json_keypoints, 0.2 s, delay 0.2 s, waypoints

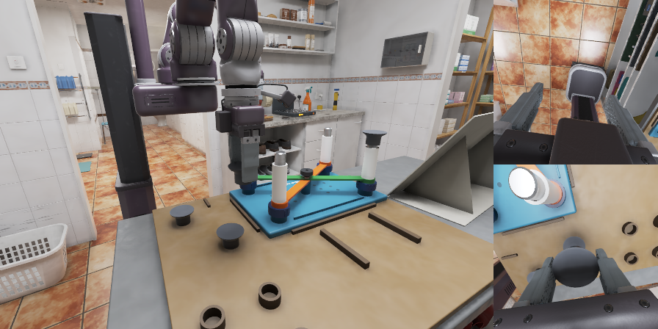R 64 -495 1036, -1 -1 -100, -6 -100 1, 59. L 438 179 1137, 0 0 -100, 0 -100 0, 94. Base. Camera -108 -884 1192, 40 86 -32, 90 -43 -2
{"right": {"points": [65.6, -493.7, 1156.3, 66.6, -455.4, 1036.0, 62.2, -533.9, 1036.6]}, "left": {"points": [438.2, 179.2, 1256.9, 438.1, 122.4, 1136.8, 438.1, 236.4, 1137.0]}, "base": [0.0, 0.0, 0.000]}

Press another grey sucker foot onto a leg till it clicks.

{"right": {"points": [128.9, -474.5, 1217.5, 130.9, -439.6, 1097.6, 127.6, -508.7, 1097.4]}, "left": {"points": [438.0, 179.6, 1256.9, 437.9, 122.6, 1137.0, 437.9, 236.6, 1136.9]}, "base": [-0.1, 0.1, 0.000]}
